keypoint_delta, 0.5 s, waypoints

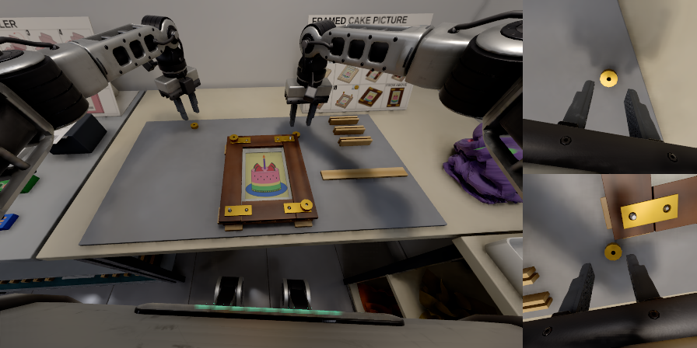R 122 334 457, 0 100 0, -100 0 -7, 41. L -235 336 508, 0 100 -1, 54 0 84, 38. Base. Head 2 53. Camera 406, 0 80 60, 100 0 0

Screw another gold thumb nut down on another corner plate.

R495546501501500500501500498 L500500500 B500500500 E500500
